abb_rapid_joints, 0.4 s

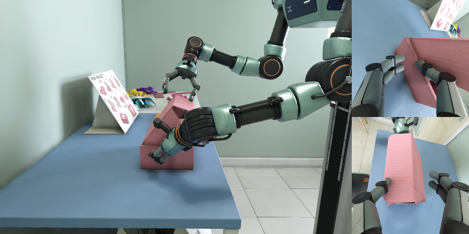R joints 7 -3 103 40 -91 -1, 500 -62 223, 23 69 -69, 94 1 33, 79, tips 0 -49 146, 12 47 147, -12 48 146. L joints 6 7 70 68 -54 43, 549 137 79, 50 -68 -53, -45 -73 52, 25, tips 0 22 146, 12 -20 147, -12 -20 146. Torso joints 852. Base. Camera 460 899 373, 5 -97 -24, -100 -5 0
T_ROB_R: MoveAbsJ [6.7,-3.0,102.9,40.4,-91.1,-0.8], vmax, fine, tool0;
T_ROB_R: g_MoveTo 79.4;
T_ROB_R: Set_thumb [0.0,-49.0,145.7];
T_ROB_R: Set_index [11.5,47.4,146.6];
T_ROB_R: Set_middle [-11.5,47.5,146.4];
T_ROB_L: MoveAbsJ [5.9,7.5,70.0,68.1,-54.3,43.4], vmax, fine, tool0;
T_ROB_L: g_MoveTo 24.8;
T_ROB_L: Set_thumb [0.0,21.6,145.5];
T_ROB_L: Set_index [11.5,-20.2,146.7];
T_ROB_L: Set_middle [-11.5,-20.4,146.4];
Set_torso [851.6];
Set_base [0.0,0.0,0.0];

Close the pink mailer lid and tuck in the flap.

T_ROB_R: MoveAbsJ [6.4,-2.5,95.6,40.9,-86.7,-4.5], vmax, fine, tool0;
T_ROB_R: g_MoveTo 80.2;
T_ROB_R: Set_thumb [0.0,-49.4,145.7];
T_ROB_R: Set_index [11.5,47.7,146.6];
T_ROB_R: Set_middle [-11.5,47.9,146.3];
T_ROB_L: MoveAbsJ [6.0,7.1,69.5,67.5,-54.0,43.1], vmax, fine, tool0;
T_ROB_L: g_MoveTo 22.0;
T_ROB_L: Set_thumb [0.0,18.6,145.5];
T_ROB_L: Set_index [11.5,-20.3,146.7];
T_ROB_L: Set_middle [-11.5,-20.5,146.4];
